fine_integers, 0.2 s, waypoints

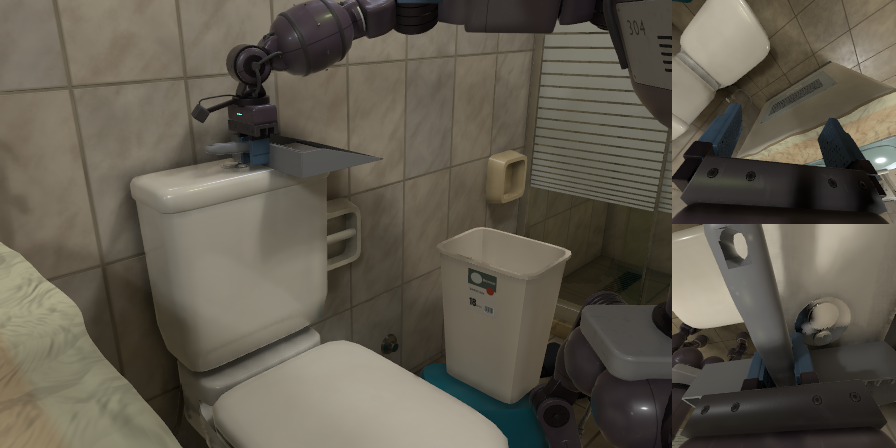R 854 -158 875, 1 -2 -100, 71 -71 2, 22. L 584 421 1137, 3 0 -100, 0 100 0, 94. Camera 624 876 1105, 7 -94 -33, -100 -6 -2
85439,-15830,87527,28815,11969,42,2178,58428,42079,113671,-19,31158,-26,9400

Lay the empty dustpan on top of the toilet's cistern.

85536,-15727,87727,28818,11946,-33,4278,58416,42096,113677,-10,31157,-27,9400
